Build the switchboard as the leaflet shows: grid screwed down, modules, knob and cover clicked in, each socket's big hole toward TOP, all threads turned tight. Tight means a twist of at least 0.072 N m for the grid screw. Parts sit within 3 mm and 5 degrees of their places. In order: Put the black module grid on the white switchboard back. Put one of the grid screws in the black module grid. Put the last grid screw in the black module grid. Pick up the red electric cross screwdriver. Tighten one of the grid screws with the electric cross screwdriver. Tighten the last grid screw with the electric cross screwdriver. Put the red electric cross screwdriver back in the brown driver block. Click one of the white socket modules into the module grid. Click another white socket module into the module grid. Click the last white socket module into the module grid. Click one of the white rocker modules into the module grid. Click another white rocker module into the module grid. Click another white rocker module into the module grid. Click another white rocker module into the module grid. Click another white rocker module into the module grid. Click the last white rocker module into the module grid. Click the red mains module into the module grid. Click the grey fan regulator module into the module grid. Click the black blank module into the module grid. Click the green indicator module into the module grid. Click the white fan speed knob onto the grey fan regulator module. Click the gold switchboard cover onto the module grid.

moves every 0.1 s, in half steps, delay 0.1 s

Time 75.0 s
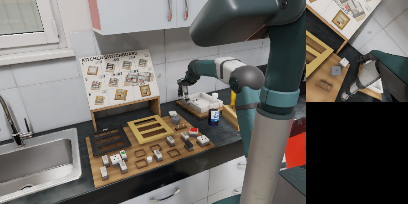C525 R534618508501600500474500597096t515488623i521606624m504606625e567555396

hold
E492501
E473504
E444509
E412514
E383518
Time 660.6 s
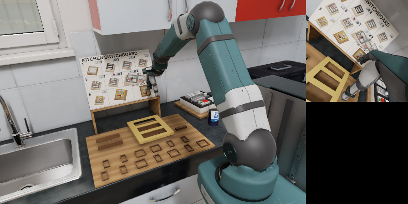C525 R491599496500600500465500594096t515488623i521606624m504607625e533510394

hold
hold
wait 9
R498520499
R496542499
R493566500500498500500
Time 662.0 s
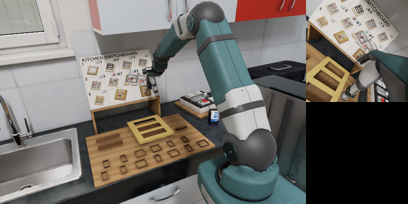C525 R491600496500600500465500594096t515488623i521606624m504607625e533510395

R491580499
R491586499
R491582499
R493566500500498500500
R496546499
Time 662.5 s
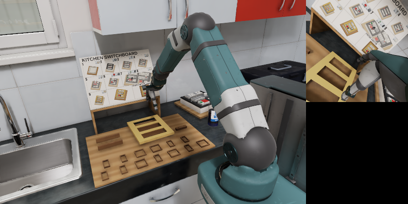C525 R489620496500600500464500593096t515488623i521606624m504607625e529517402

R498524499
hold
hold
hold
hold
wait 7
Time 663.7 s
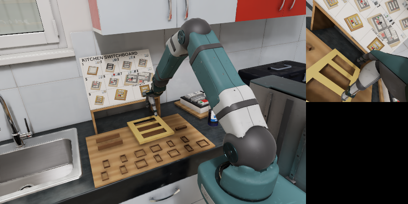C525 R488626495500600500464500593096t515488623i521606624m504607625e528520405

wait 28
R494520498
R486544496502498501500
R478566493500496500500
R477576492500496500500
R481566492502496501500
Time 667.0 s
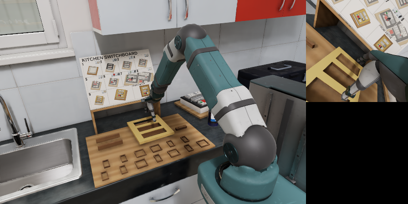C525 R485636494500600500462500592096t515488623i521606624m504607625e526524407

R487550494
R493526496500498500500
R497508498
R498500499
hold
hold
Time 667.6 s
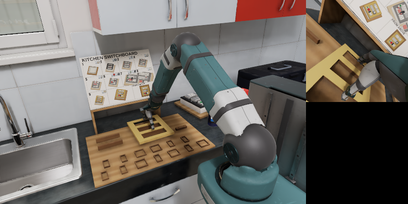C525 R483645493500600500460500592096t515488623i521606624m504607625e523530411

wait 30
R500502500
R500514500
R500528500
R500534500
R500530500
R501518498
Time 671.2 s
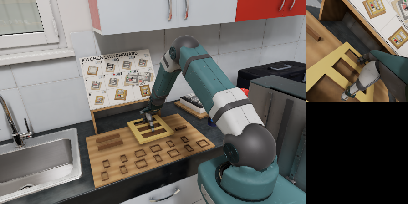C525 R483650493500600500460500592096t515488623i521606624m504607625e522533413

hold
hold
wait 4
Rt500510501i500490501m500492500
Rm500489500
Rt500509501i500492501m500495500
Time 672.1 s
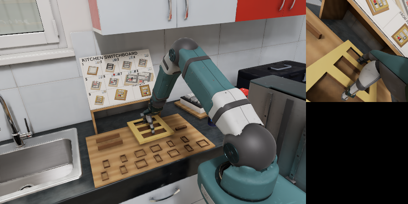C525 R483652493500600500460500592096t515490623i521603625m504605625e521534414

Rt500502500i500498500
Rt500510501i500494501m500499500
Rt500517502i500489502m500495501
Rt500519502i500487502m500494501
Rt501516501i500488501m500494500
R500498500i499487501
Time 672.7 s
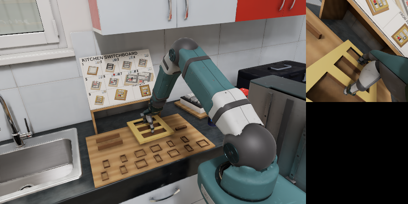C525 R483652493500600500460500592084t515498624i521597625m504598626e521534414

R498492499t501522501i499483501m500493500
R498482499t501522501i499485501
R500464500t501518501i500488501m500496500
R500448500t501515501i500489501
R500434500t501514501i500490501m500497500
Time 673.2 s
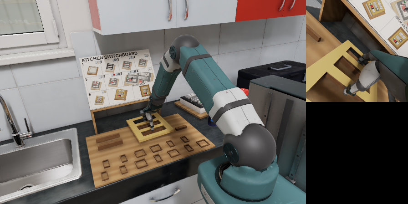C525 R483647493500600500460500592084t515498624i521596625m504597625e522532412

R499422497t501513501i499491501
R501414491t501512501m500497500
R501410484500498500500t500511501i499492501
R502404475i500492501m500498500
R502402468t500510501
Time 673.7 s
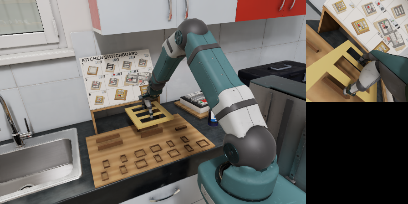C525 R483626491500600501460499591085t515497624i521596625m504597625e525520404

R503400463498498499500
R503400463
R503400466498498499500
R503400466500498500500
R503404466500498500500
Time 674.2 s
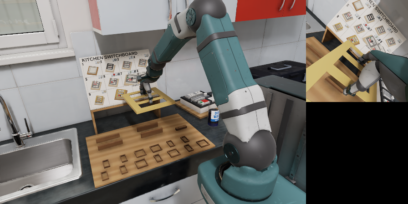C525 R484600482500600500458500591085t515497624i521596625m504597625e531506388

R502410468
R499430476498498499500
R499452483
R500476493
hold
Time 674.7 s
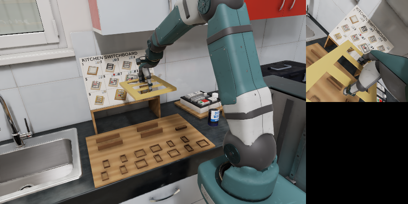C525 R484581475500600500457500590085t515497624i521596625m504597625e536499376

hold
hold
hold
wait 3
B496500500
B488500500
